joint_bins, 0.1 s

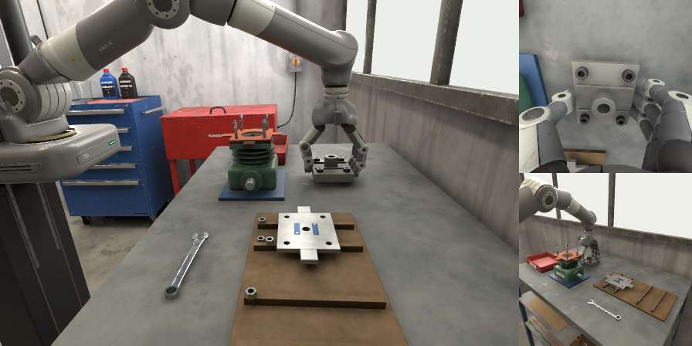R joints 6 58 24 60 -44 79 -3, 770 70 42, -1 0 -100, 100 -6 -1, 94, tips 0 -62 176, 30 56 178, 0 55 178, -30 55 178. Torso joints 741. Camera 608 -696 308, -4 94 -35, 100 3 -5

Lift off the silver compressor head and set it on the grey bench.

128 129 128 128 128 126 129 132 128 128 128 128 128 128 128 128 128 128 128 128 128
